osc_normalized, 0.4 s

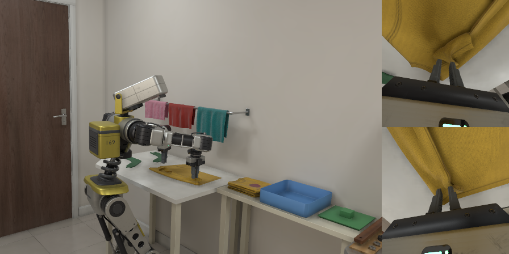R 466 -60 41, 0 0 -100, 100 8 0, 16. L 420 228 70, -1 1 -100, -81 -59 1, 20. Base. Camera -672 -1644 649, 56 81 -16, 83 -56 4

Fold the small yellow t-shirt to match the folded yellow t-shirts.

[-0.012, 0.010, -0.073, 0.000, 0.000, 0.000, 0.71, -0.085, -0.015, -0.149, -0.015, -0.024, -0.410, 0.64, 0.000, 0.000, 0.000]
